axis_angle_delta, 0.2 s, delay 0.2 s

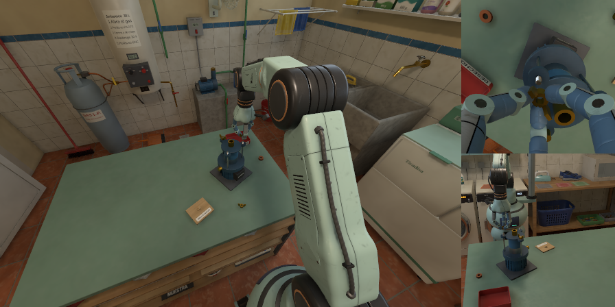R 592 -83 1084, 0 0 -100, -29 96 0, 11, tips 0 -12 147, 13 9 147, -11 7 146. Base. Camera 44 182 1573, 66 -25 -71, -35 -94 0

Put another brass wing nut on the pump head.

position: 0.0 -0.1 -1.3; rotation: 0.05 -0.06 1.00 0.5; gripper: 0.0; thumb: 0.0 1.0 -0.5; index: -1.4 -0.8 -0.8; middle: 1.0 -0.6 -0.5
